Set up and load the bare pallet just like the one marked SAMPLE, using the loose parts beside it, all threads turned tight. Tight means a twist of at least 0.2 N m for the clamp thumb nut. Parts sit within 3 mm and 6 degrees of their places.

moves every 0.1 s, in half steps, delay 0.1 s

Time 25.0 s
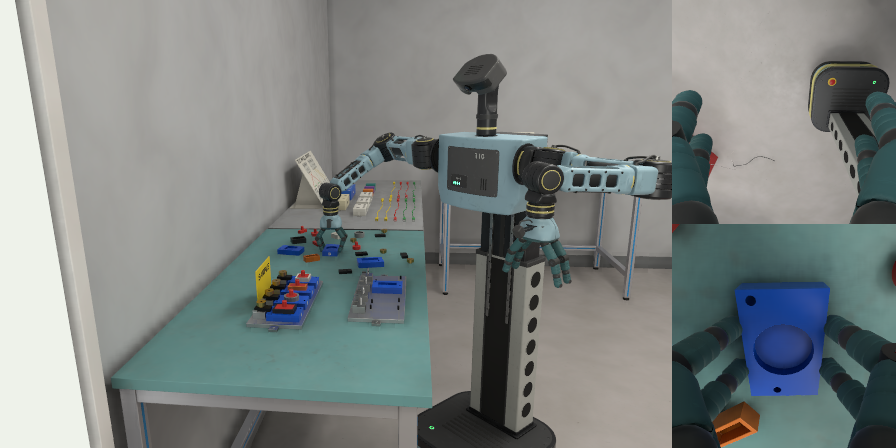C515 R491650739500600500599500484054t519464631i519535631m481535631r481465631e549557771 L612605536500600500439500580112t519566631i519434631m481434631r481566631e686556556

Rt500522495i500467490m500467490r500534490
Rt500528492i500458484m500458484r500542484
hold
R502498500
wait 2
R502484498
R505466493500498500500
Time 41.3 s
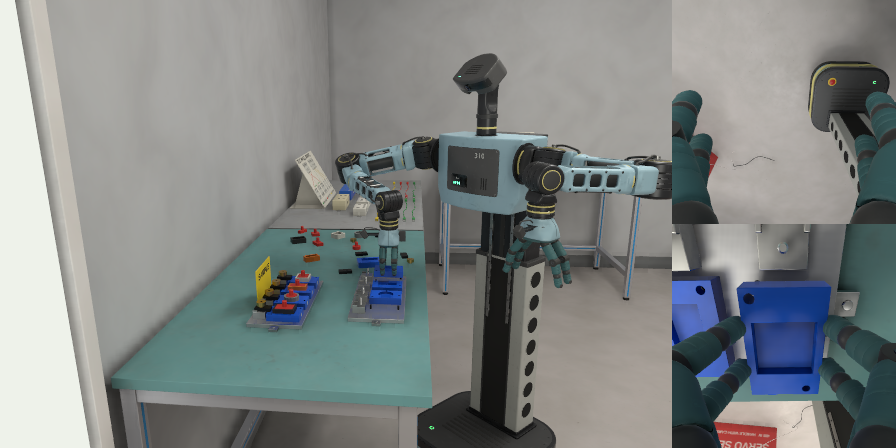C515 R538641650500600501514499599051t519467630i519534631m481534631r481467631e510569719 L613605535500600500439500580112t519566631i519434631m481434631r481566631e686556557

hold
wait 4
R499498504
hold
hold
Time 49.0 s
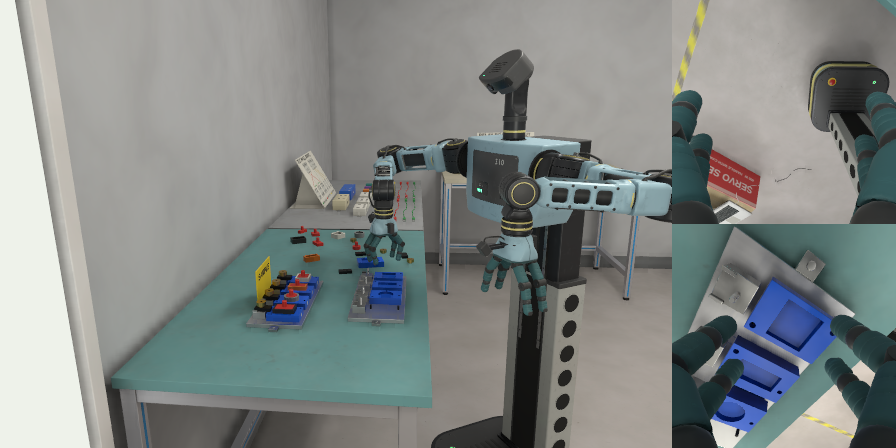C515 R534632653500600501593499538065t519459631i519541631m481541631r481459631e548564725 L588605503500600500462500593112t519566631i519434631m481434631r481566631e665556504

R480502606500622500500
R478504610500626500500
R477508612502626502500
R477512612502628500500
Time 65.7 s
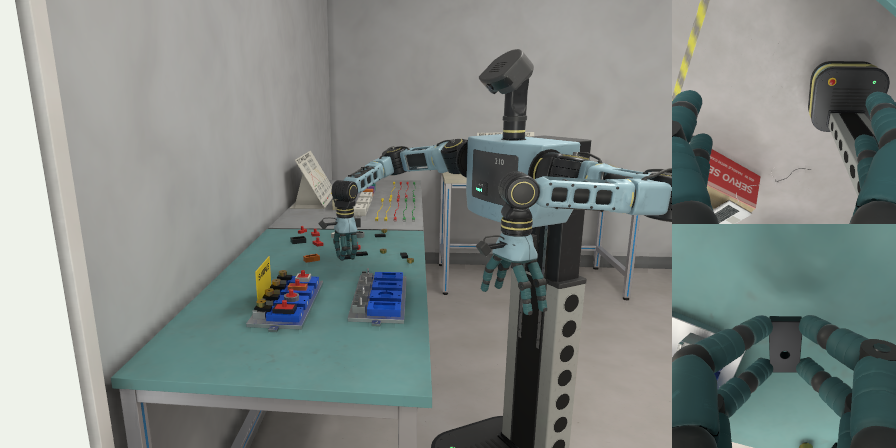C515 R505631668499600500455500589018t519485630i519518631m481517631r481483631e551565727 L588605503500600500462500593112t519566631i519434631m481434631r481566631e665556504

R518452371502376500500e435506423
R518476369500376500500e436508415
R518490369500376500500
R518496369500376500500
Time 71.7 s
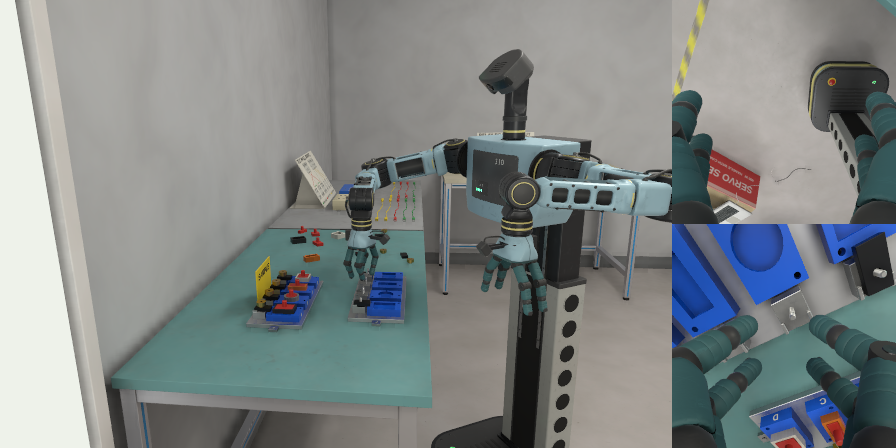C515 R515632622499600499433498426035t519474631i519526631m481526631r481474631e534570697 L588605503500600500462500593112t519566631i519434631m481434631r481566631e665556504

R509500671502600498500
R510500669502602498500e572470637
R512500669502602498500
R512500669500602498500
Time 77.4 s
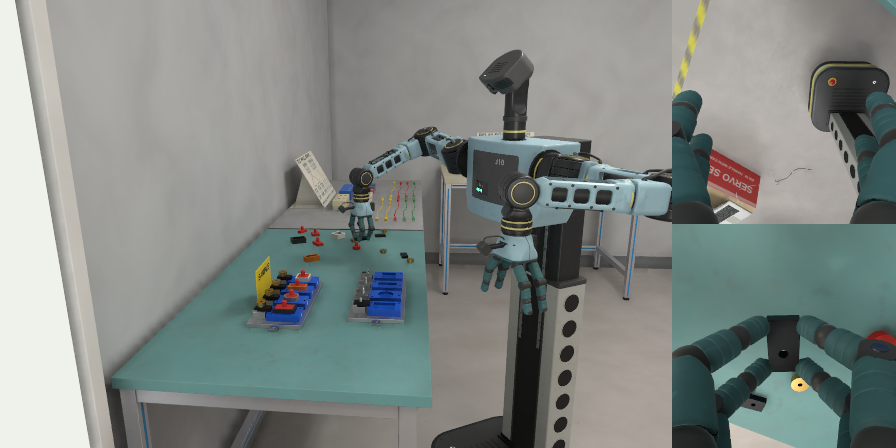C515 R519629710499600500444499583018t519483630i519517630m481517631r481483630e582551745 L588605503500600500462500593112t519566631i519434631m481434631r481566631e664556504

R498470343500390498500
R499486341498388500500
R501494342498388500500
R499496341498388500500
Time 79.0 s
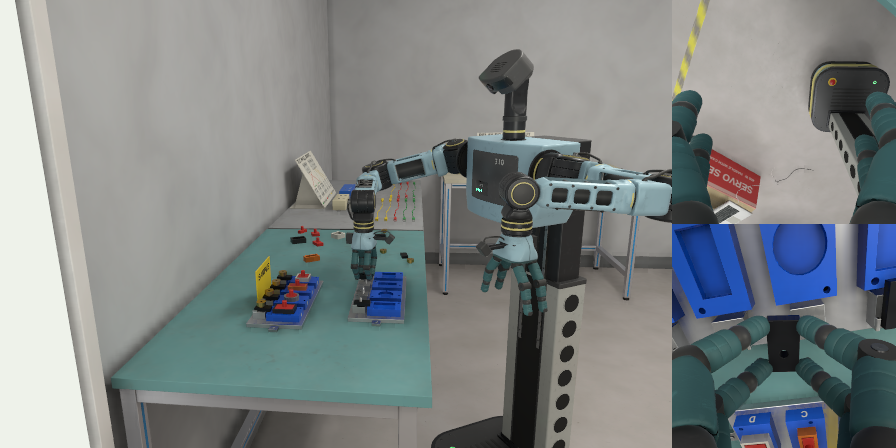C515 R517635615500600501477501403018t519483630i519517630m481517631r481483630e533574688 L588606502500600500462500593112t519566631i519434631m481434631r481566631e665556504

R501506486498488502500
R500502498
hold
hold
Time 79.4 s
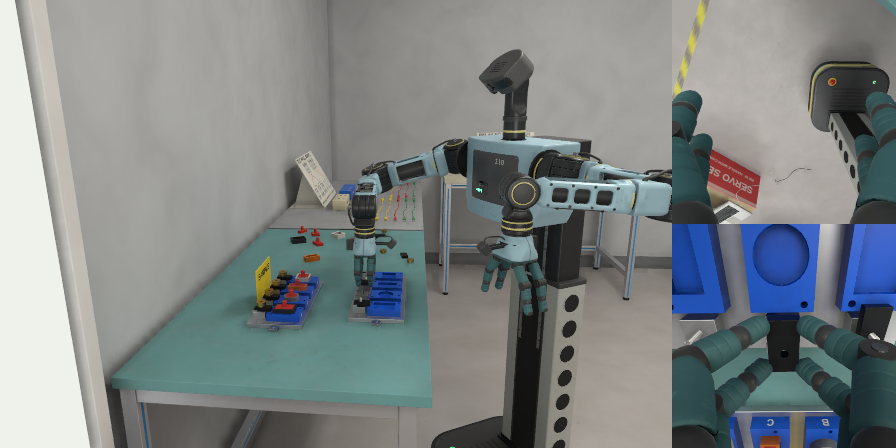C515 R517636611500600500486500401018t519483630i519517630m481517631r481483630e533574686 L588605503500600500462500593112t519566631i519434631m481434631r481566631e665556504

hold
hold
hold
R499498506
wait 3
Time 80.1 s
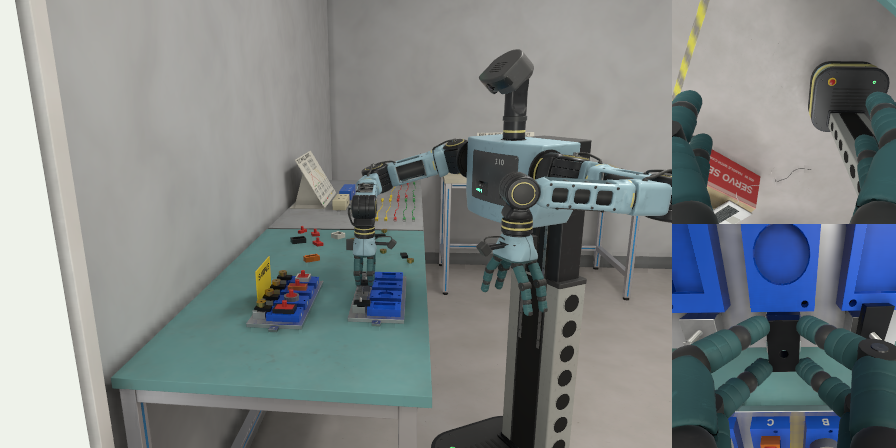C515 R517636612500600500485500401018t519483630i519517630m481517631r481483630e533574687 L588605503500600500462500593112t519566631i519434631m481434631r481566631e665556504

hold
R502504502
R502508502498500502500
R500512502
R500512502
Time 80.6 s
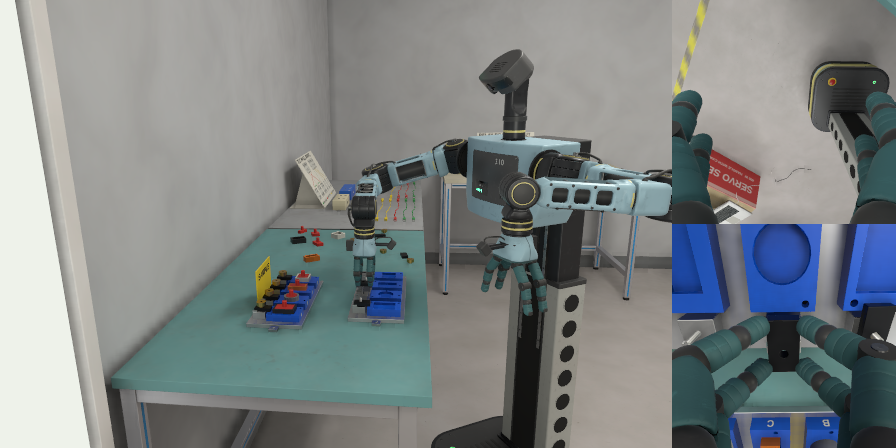C515 R517637612499600499485499401018t519483630i519517630m481517631r481483630e533575687 L588605503500600500462500593112t519566631i519434631m481434631r481566631e665556504

R502512502
R502514502e500500500
R502516502e500502498
R502516502e500502498
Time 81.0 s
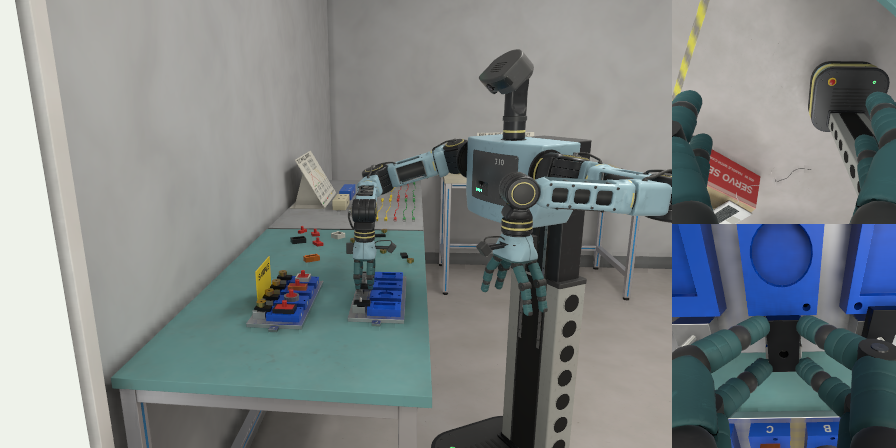C515 R517639612499600499485499401018t519483630i519517630m481517631r481483630e533575687 L588605503500600500462500593112t519566631i519434631m481434631r481566631e665556504

R502516502
R502516502
hold
hold
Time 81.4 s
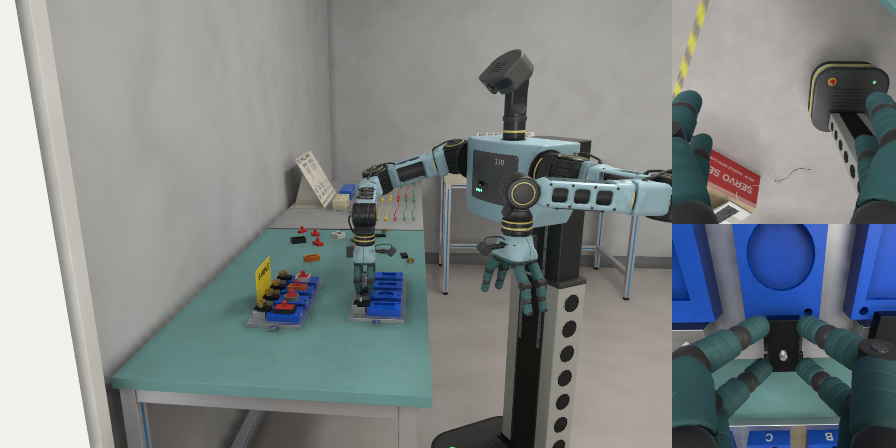C515 R517642612499600499485499401018t519483630i519517630m481517631r481483630e533576687 L588605503500600500462500593112t519566631i519434631m481434631r481566631e665556504

hold
Rt500515494
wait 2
R501500504t500508498i500487495m500486495r500514495
Rt500501500i500501500m500499500r500499500
Rt500498500i500502500m500502500r500498500
Rt500497500i500503500m500503500r500496500
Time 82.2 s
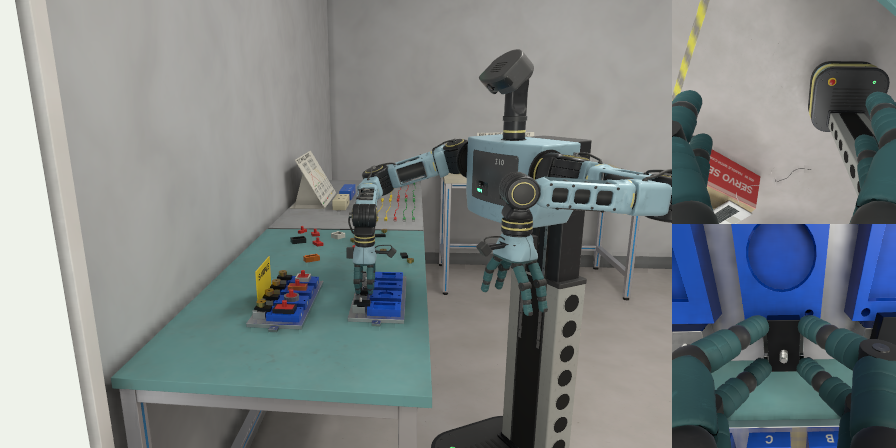C515 R517643612499600499485499401021t519481630i519519631m481518631r481481631e533576687 L588605503500600500462500593112t519566631i519434631m481434631r481566631e665556504

R500500502r500498500
hold
hold
hold
hold
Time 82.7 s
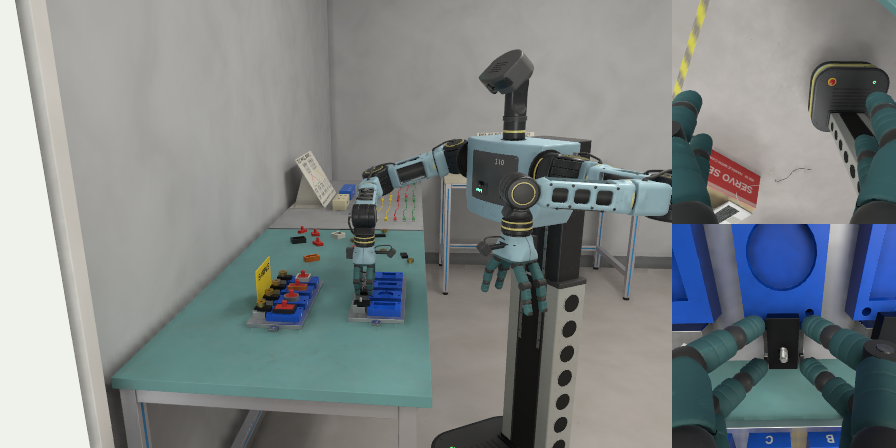C515 R517643612499600499485499401025t519479630i519521631m481521631r481479631e533576687 L588605503500600500462500593112t519566631i519434631m481434631r481566631e665556504

hold
R503486505t500497500i500504500m500505500r500496500
R504470511t500496500i500505500
R505448529r500496500
R508434554500498500500t500498501
R514444592500496500500
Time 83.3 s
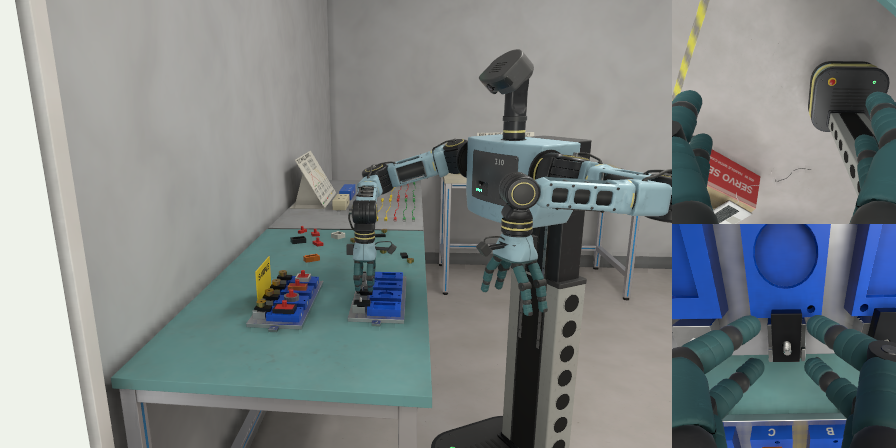C515 R517639613499600499485499401033t519476630i519524631m481525631r481476631e533575689 L588606502500600500462500593112t519566631i519434631m481434631r481566631e665556504

R520462624
R523480649500496498500
R527492662502494498500
R528498668502494498500
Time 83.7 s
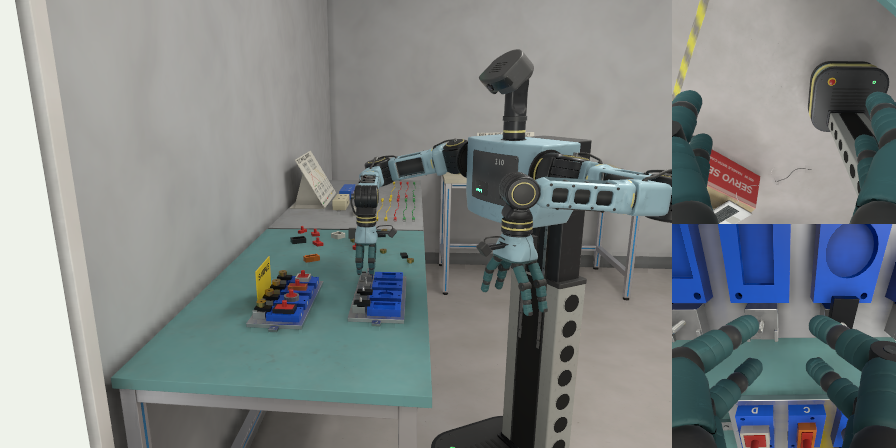C515 R519632630498600498487498401034t519475631i519525631m481525631r481475631e537570705 L588605503500600500462500593112t519566631i519434631m481434631r481566631e665556504

R528500670502494498500
R528500670
R530500670502496498500
R530500670502494498500
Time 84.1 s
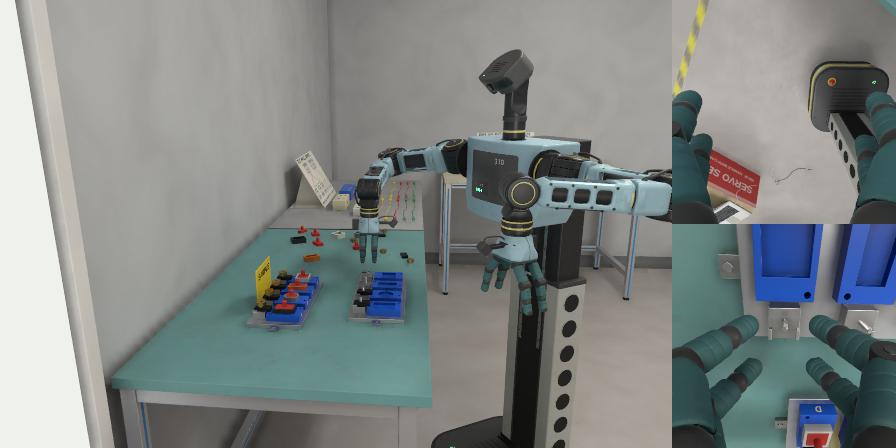C515 R523632660498600498491498400034t519475631i519525631m481525631r481475631e556563732 L588605503500600500462500593112t519566631i519434631m481434631r481566631e665556504

R530498670
R528498670502494498500e637442564
R528498670e634450545
R528502668500496498500
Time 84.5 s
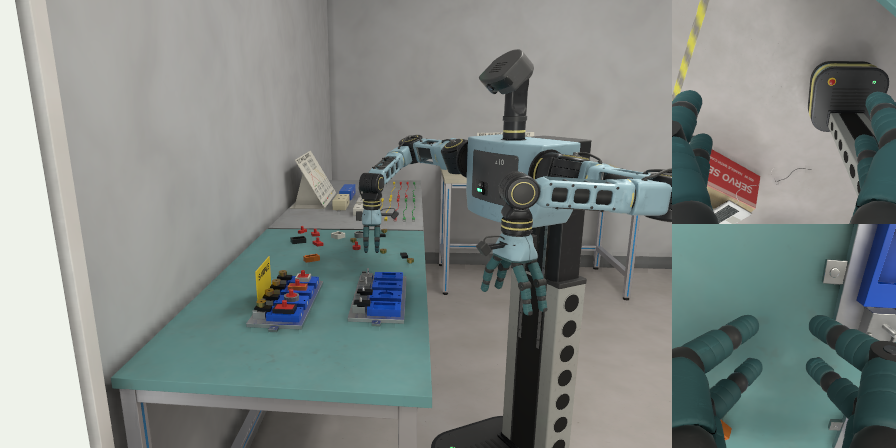C515 R527632687499600499494499400034t519475631i519525631m481525631r481475631e578553744 L588605503500600500462500593112t519566631i519434631m481434631r481566631e665556504

R528504668500496498500
R528508668500494498500
R528510668502494500500
R528512668502494500500e571480499
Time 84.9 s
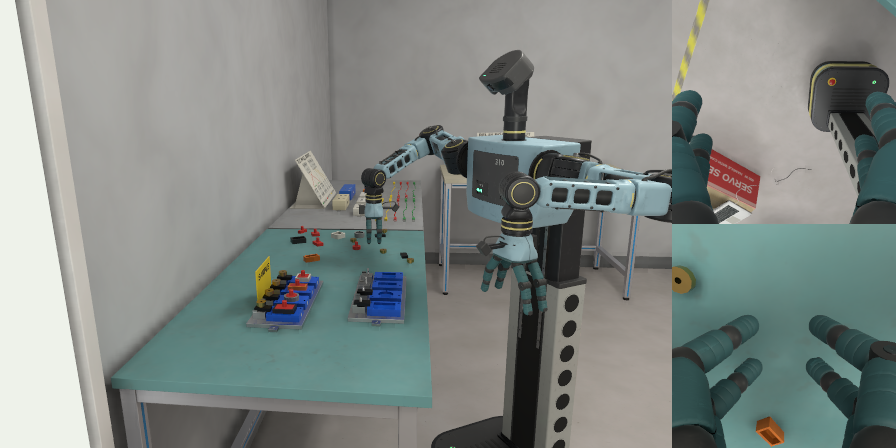C515 R531633714500600498497498400034t519475631i519525631m481525631r481475631e595547746 L588605503500600500462500593112t519566631i519434631m481434631r481566631e664556504

R528514668
R528516668502494500500
R528516668
R528516668502494500500
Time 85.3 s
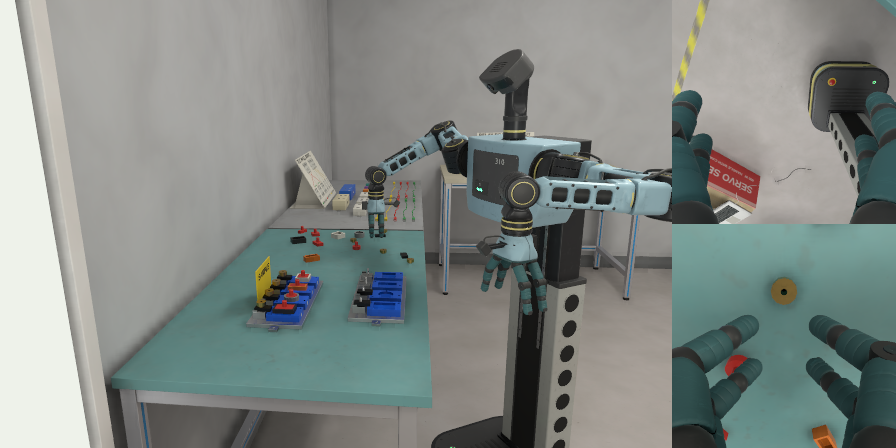C515 R535635740500600498500498400034t519475631i519525631m481525631r481475631e603545746 L588605503500600500462500593112t519566631i519434631m481434631r481566631e664556504

R528514670504494501500
R528516668504494501500e491526504
R526516666
R525516653502496500500
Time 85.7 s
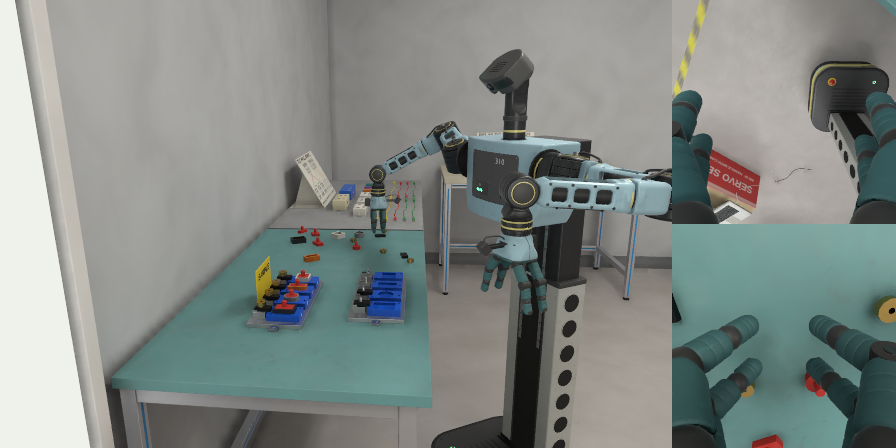C515 R539638768500600498503498400034t519475631i519525631m481525631r481475631e603548747 L588605503500600500462500593112t519566631i519434631m481434631r481566631e665556504

R522514636502496500500
R517510605504496501500
R511506575
R505502542
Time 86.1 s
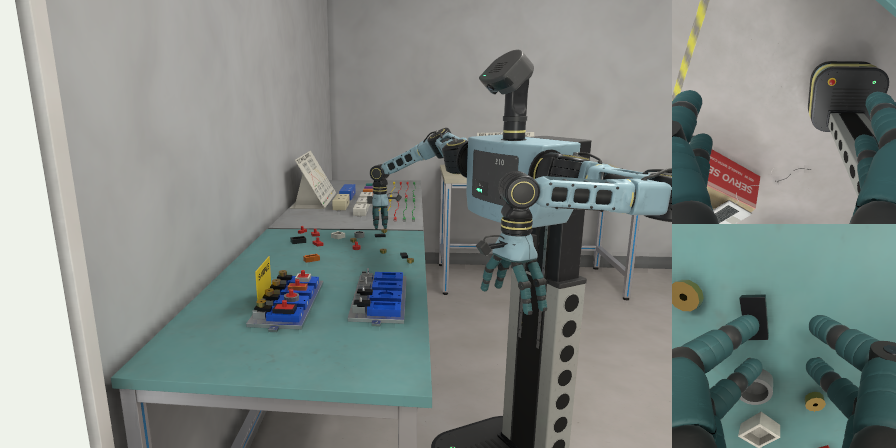C515 R542640787500600498505498400034t519475631i519525631m481525631r481475631e598553747 L588605503500600500462500593112t519566631i519434631m481434631r481566631e665556504

R501500518
hold
hold
hold
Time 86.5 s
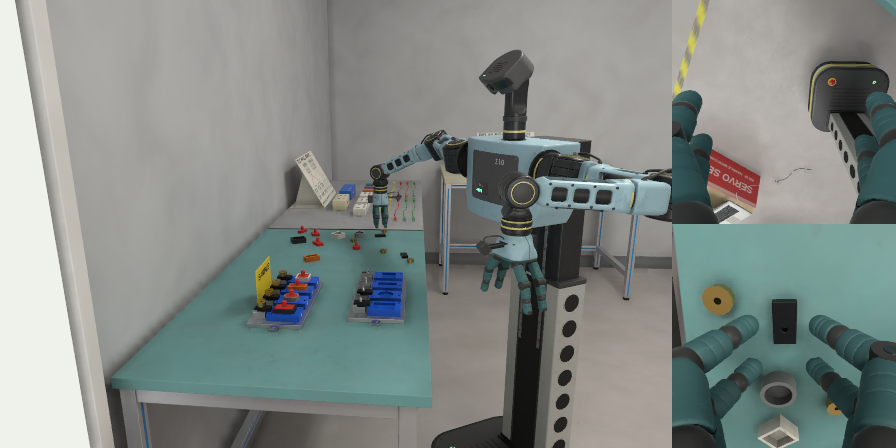C515 R542640792500600500505500400034t519475631i519525631m481525631r481475631e596554747 L588605503500600500462500593112t519566631i519434631m481434631r481566631e664556504

hold
hold
hold
R503500496
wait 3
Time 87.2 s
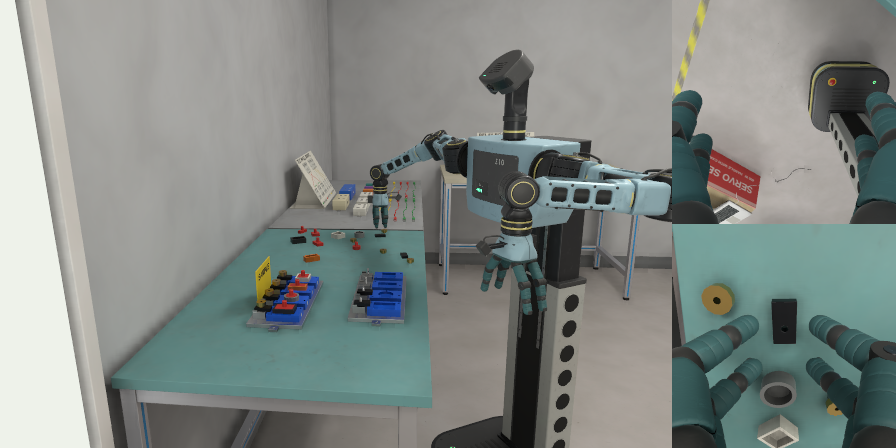C515 R542640792500600500505500400034t519475631i519525631m481525631r481475631e596554747 L588605503500600500462500593112t519566631i519434631m481434631r481566631e664556504

R500518498
R500536498
R500550498
R500552500
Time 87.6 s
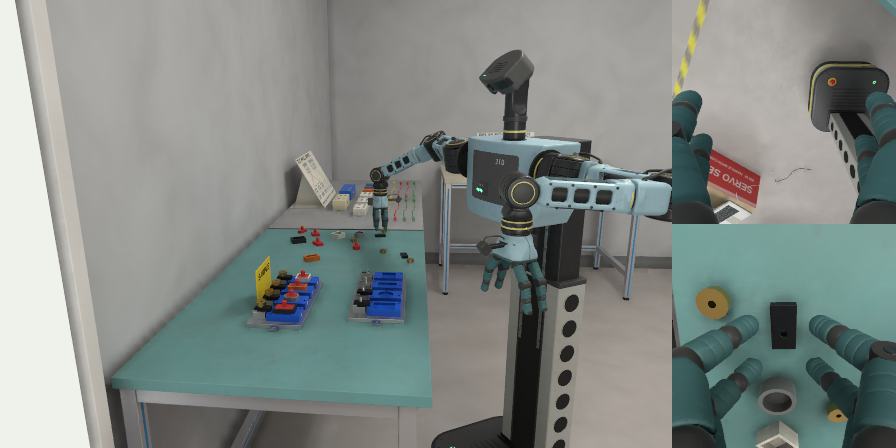C515 R542644792500600500505500400034t519475631i519525631m481525631r481475631e595555747 L588605503500600500462500593112t519566631i519434631m481434631r481566631e664556504

R502544500
R502530500500498500500
R502516498
hold
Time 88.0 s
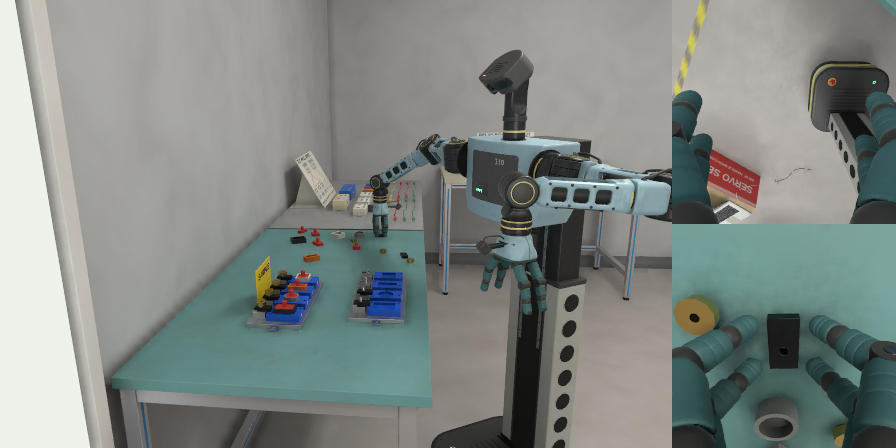C515 R542651792500600499506499400034t519475631i519525631m481525631r481475631e591558747 L588605503500600500462500593112t519566631i519434631m481434631r481566631e664556504

R502502500
Rt500506500i500495500m500494500r500505500
Rt500512500i500489500m500488500r500511500
Ri500489500r500511500
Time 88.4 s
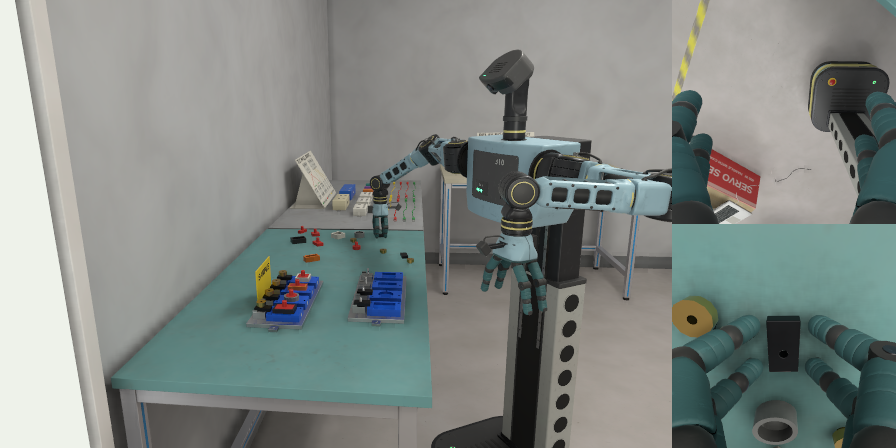C515 R542651792500600500506500400026t519480631i519522631m481521631r481478631e591558747 L588605503500600500462500593112t519566631i519434631m481434631r481566631e664556504

Rt500503499i500496499m500496499r500504499
Rt500507496i500488495m500488495r500511495
Rt500514493i500478490m500478489r500522490
Rt500518492i500473487m500473487r500527487
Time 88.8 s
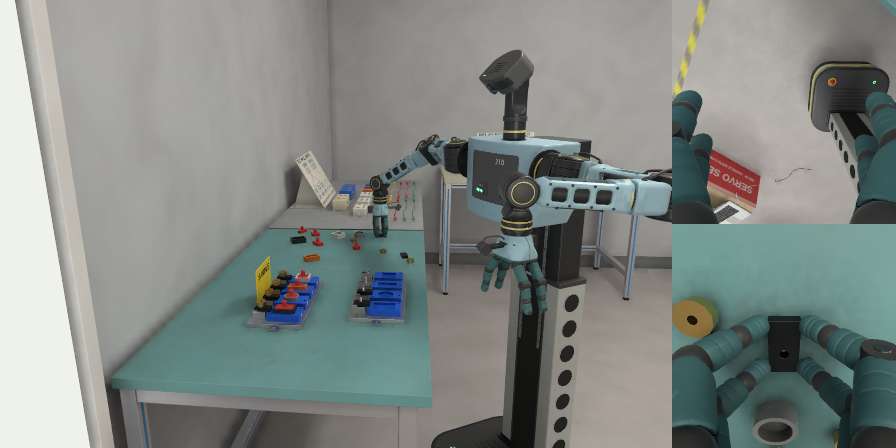C515 R542651792500600500506500400019t519483630i519518630m481517631r481482630e591558747 L588605503500600500462500593112t519566631i519434631m481434631r481566631e664556504

Rm500474487
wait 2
R501488496
R499474492
R494456477500502500500
R488446455
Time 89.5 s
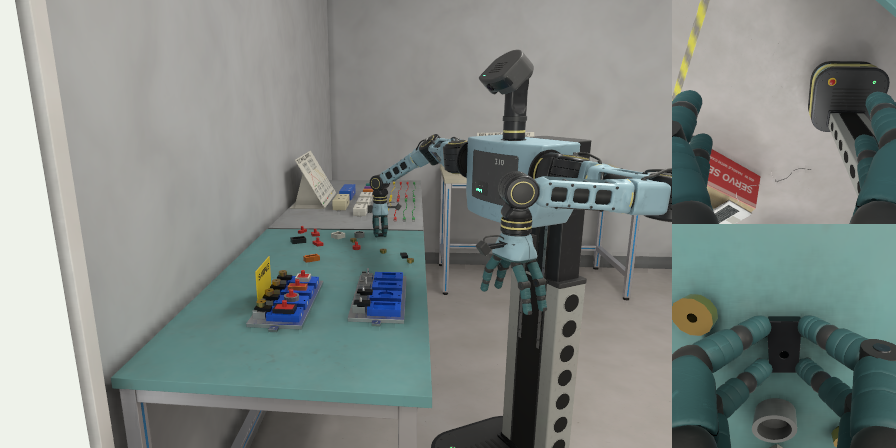C515 R542650791500600500506500400018t519483630i519518630m481517630r481483630e593557747 L588605503500600500462500593112t519566631i519434631m481434631r481566631e664556504

R480452423500504500500
R469466395
R461482371500504500500
R455492356500504500500
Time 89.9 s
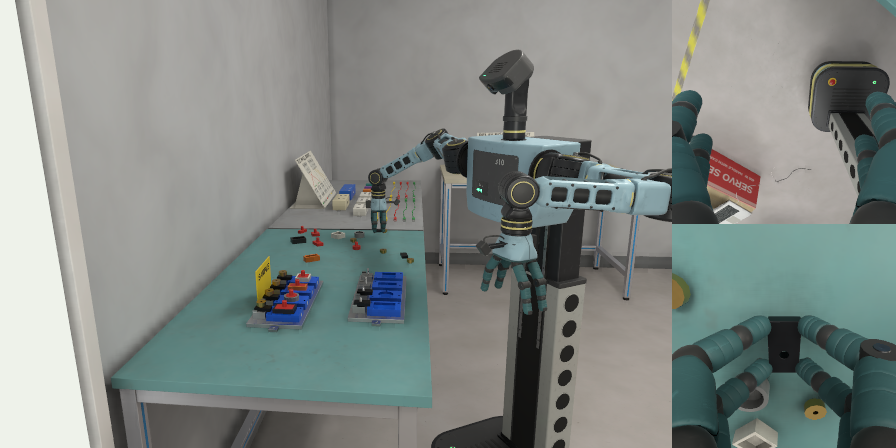C515 R539643782500600500504500400018t519483630i519518630m481517630r481483630e597552747 L588605503500600500462500593112t519566631i519434631m481434631r481566631e664556504

R455496347498506500500
R453498345498506500500
R456498343498506500500e476502500
R456498343498506500500
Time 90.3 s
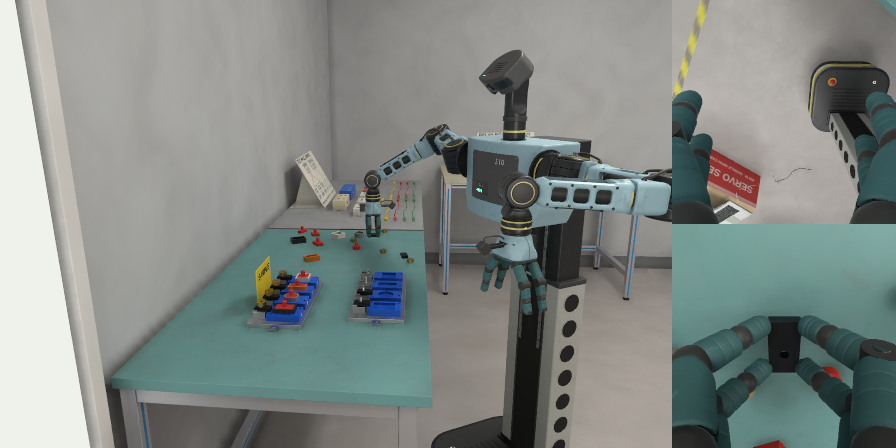C515 R532642759500600501501501400018t519484630i519518630m481517630r481483630e597548747 L588605503500600500462500593112t519566631i519434631m481434631r481566631e664556504

R456498343
R453498345498506500500
R455500345
R455500347498506502500
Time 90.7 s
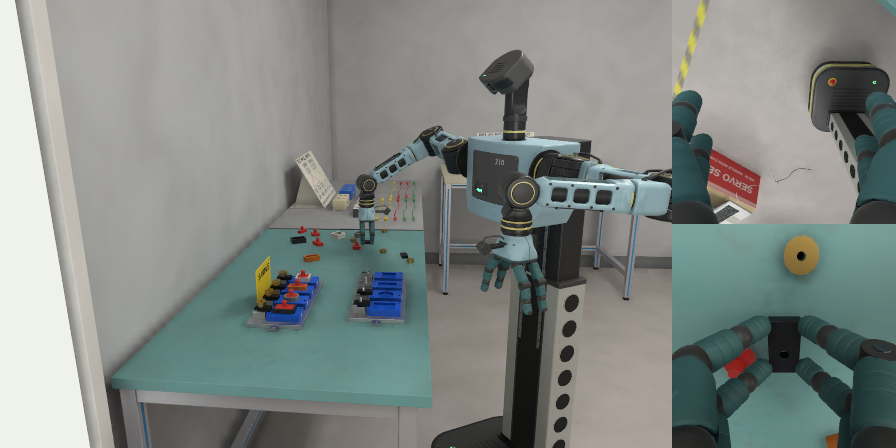C515 R524642734500600501498501400018t519484630i519518630m481517630r481483630e590550746 L588605503500600500462500593112t519566631i519434631m481434631r481566631e664556504

R455498347498506502500
R455498349498506502500
R459498360
R464498375500504500500
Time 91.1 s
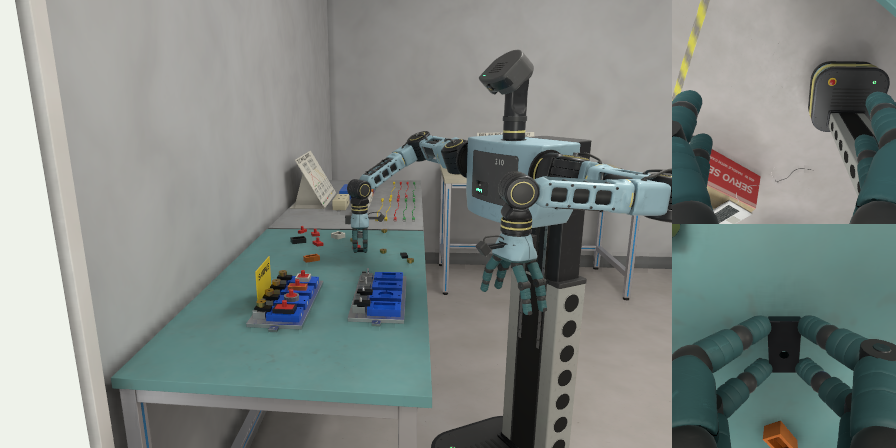C515 R517642709500600500495500400018t519484630i519518630m481517630r481483630e577555744 L588605503500600500462500593112t519566631i519434631m481434631r481566631e664556504

R475498406
R484498434
R492498464498502502500t500516493
hold
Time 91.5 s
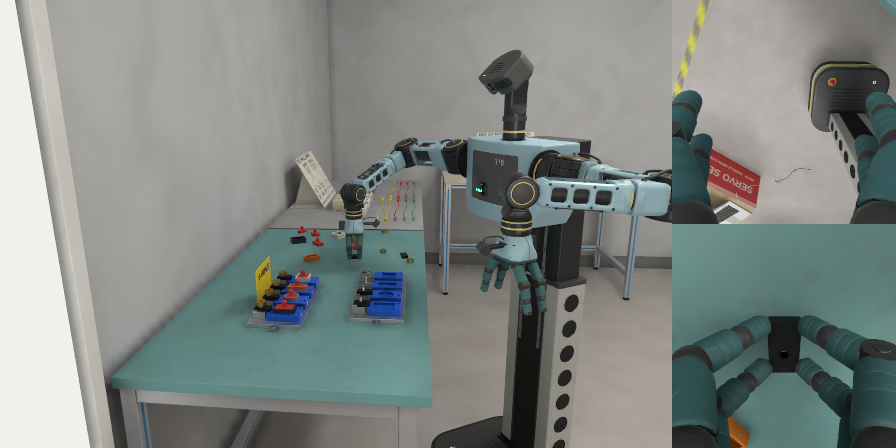C515 R512642691501600501493501400018t519484630i519518630m481517630r481483630e565560738 L588605503500600500462500593112t519566631i519434631m481434631r481566631e665556504

R499498494
hold
hold
hold
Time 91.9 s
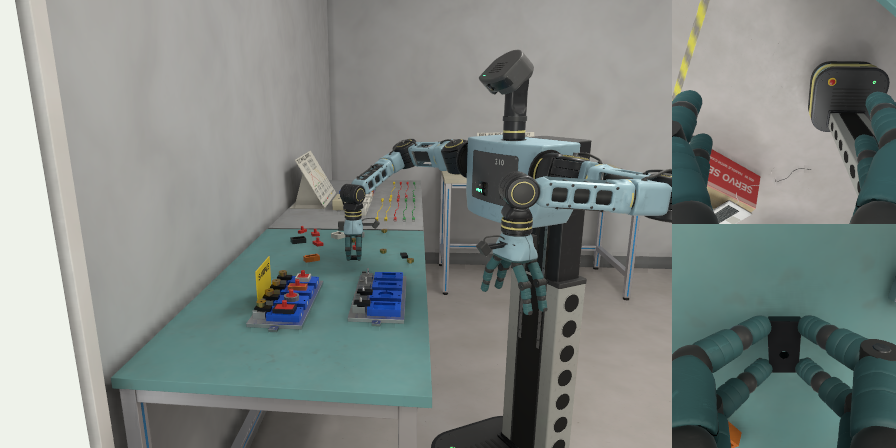C515 R511642690500600500492500400018t519484630i519518630m481517630r481483630e564560738 L588605503500600500462500593112t519566631i519434631m481434631r481566631e665556504

hold
hold
R504498503
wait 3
B499501500
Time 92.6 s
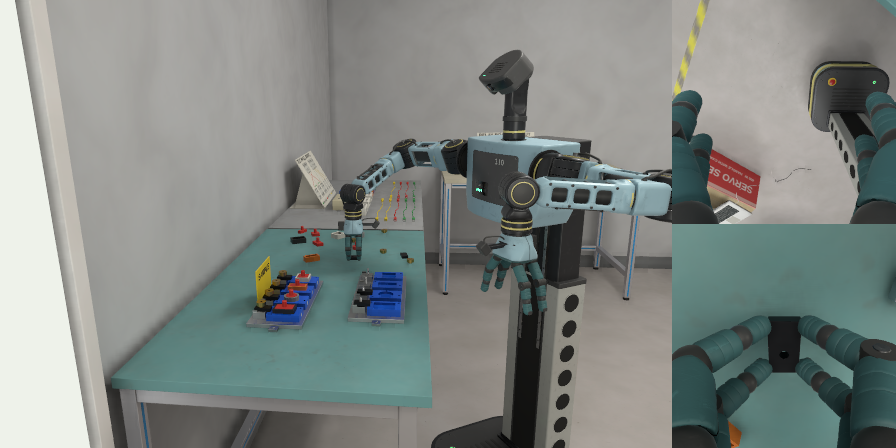C515 R511642690500600500492500400018t519484630i519518630m481517630r481483630e565560738 L588605503500600500462500593112t519566631i519434631m481434631r481566631e665556504

Rt500515494i500474487 B494508500
B486520499
B478531499
B473536499
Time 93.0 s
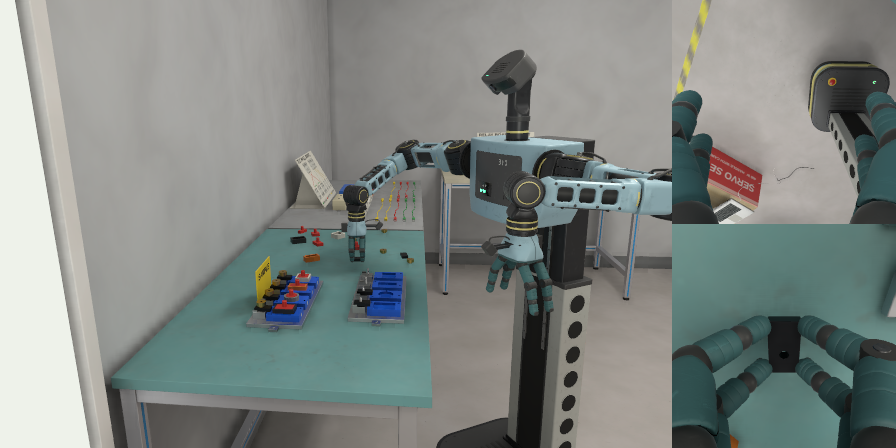C515 R519643686501600499492499400018t519483630i519517630m481517630r481483630e573560733 L595605499501600500462501593112t519566631i519434631m481434631r481566631e673556499

R509492496 B474535499
B480528499
B489516500
hold
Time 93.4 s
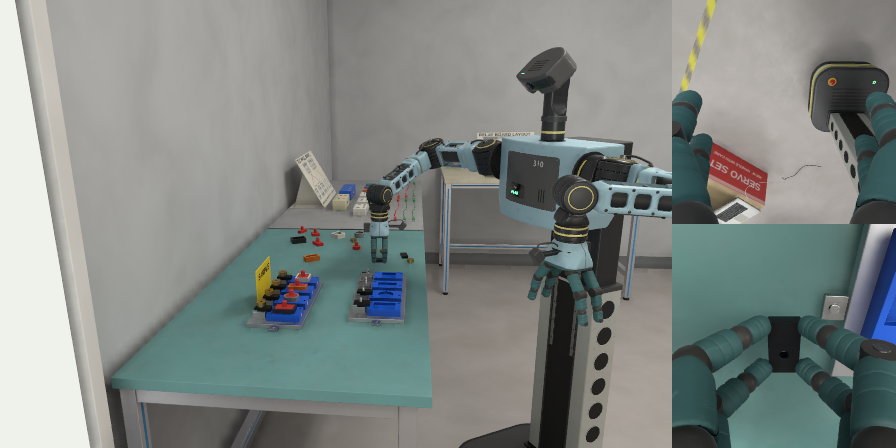C515 R534641676499600500492500400018t519483630i519517630m481517630r481483630e586560725 L611606489500600501462499593112t519566631i519434631m481434631r481566631e685556491

hold
hold
hold
hold
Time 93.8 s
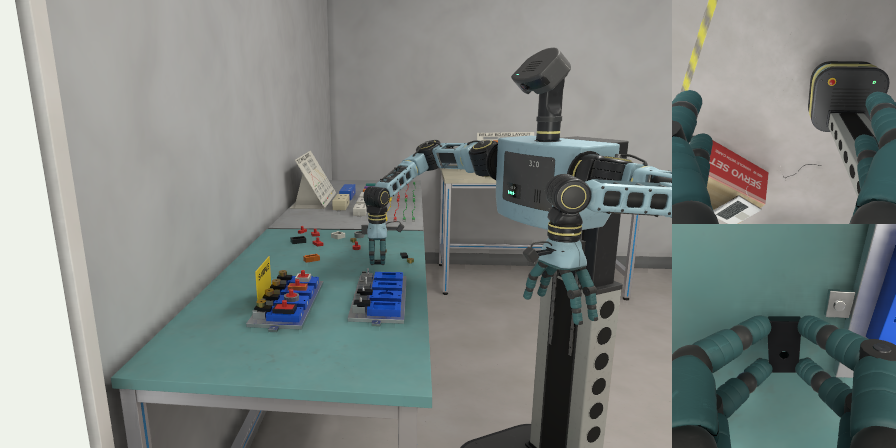C515 R531643678500600499492499400018t519483630i519517630m481517630r481483630e586560726 L608605491501600500463500593112t519566631i519434631m481434631r481566631e685556491

hold
hold
hold
hold
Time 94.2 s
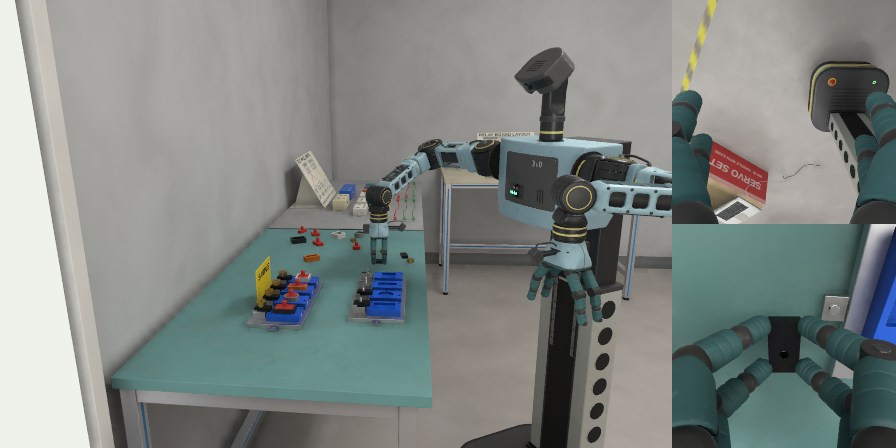C515 R532642677500600500492500400018t519483630i519517630m481517630r481483630e586560725 L609605490500600500462500593112t519566631i519434631m481434631r481566631e685556491

hold
hold
hold
hold
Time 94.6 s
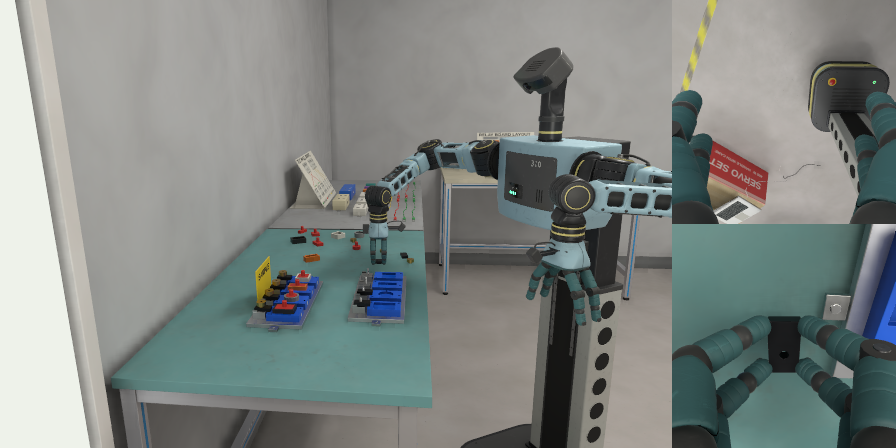C515 R532642678500600500492500400018t519483630i519517630m481517630r481483630e586560725 L609605490500600500462500593112t519566631i519434631m481434631r481566631e685556491

R497488493
R495474483
R488454463500502500500
R482442444500504500500
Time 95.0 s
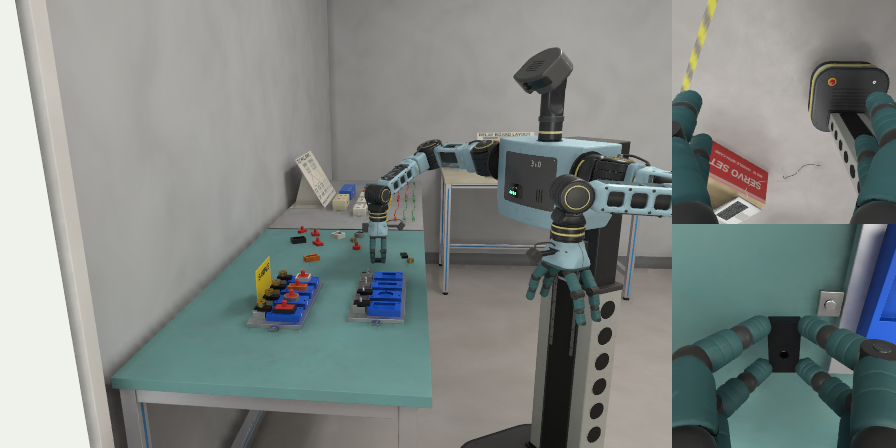C515 R531639675500600500492500400018t519483630i519517630m481517630r481483630e585560725 L608605490500600500462500593112t519566631i519434631m481434631r481566631e685556491

R472446422500506500500
R466460406500508500500
R467486404
R471508415500506500500
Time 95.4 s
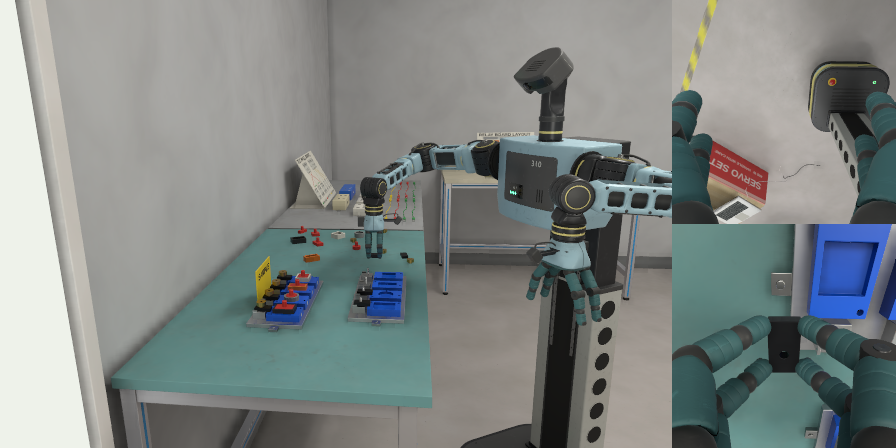C515 R526632662500600500488500401018t519483630i519517630m481517630r481483630e576563718 L609605490500600500462500593112t519566631i519434631m481434631r481566631e685556491

R477520435
R486524455500504502500
hold
R498508489
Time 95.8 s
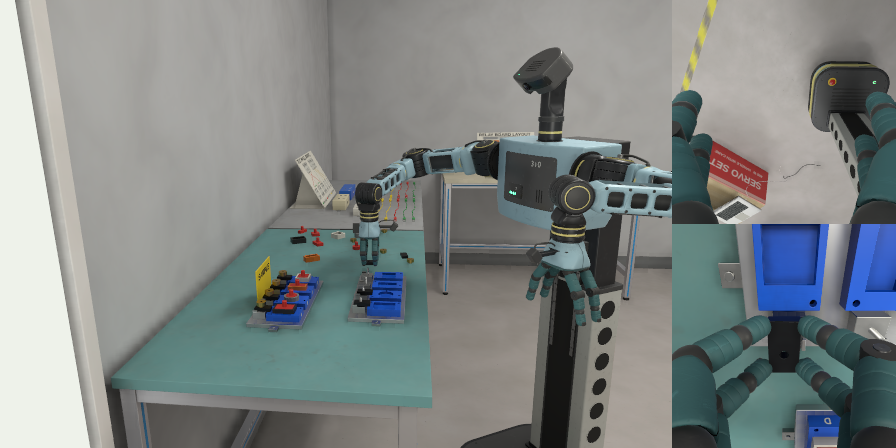C515 R523636653500600500486500401018t519483630i519517630m481517630r481483630e569566712 L608605490500600500462500593112t519566631i519434631m481434631r481566631e685556491

hold
hold
R502500500
Rt500514495r500526487
hold
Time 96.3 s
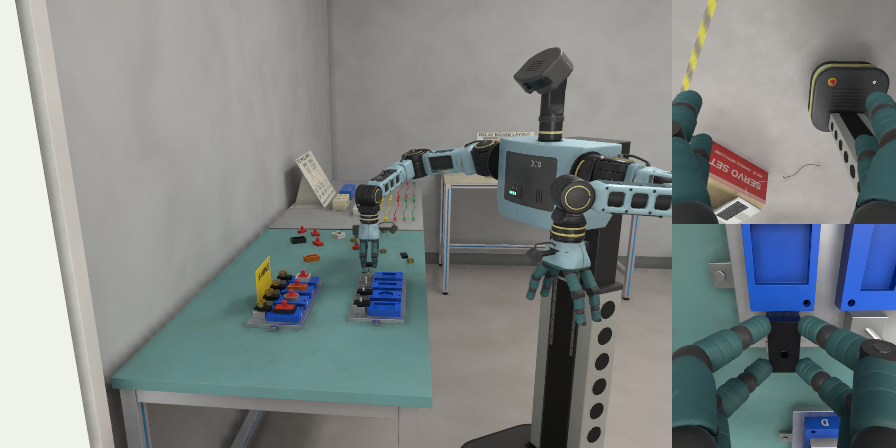C515 R523636652500600500486500401018t519483630i519517630m481517630r481483630e569566712 L609605490500600500462500593112t519566631i519434631m481434631r481566631e685556491

R502502502500498502500
R502506502500496502500
R502510502498496502500
R502512502
